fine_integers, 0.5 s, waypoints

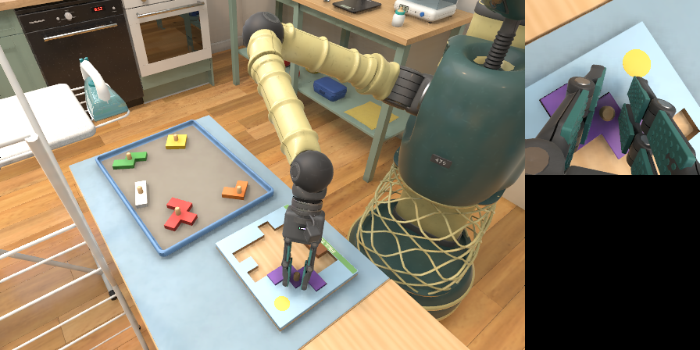R 827 -83 49, 45 24 -86, 48 -88 0, 26. Base. Camera 1201 143 732, -56 -49 -67, -66 75 0
82746,-8339,4939,-28202,-7229,-7713,2592,0,0,0

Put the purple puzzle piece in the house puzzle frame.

82287,-9488,7569,-28400,-6749,-7730,3969,-6,1,0
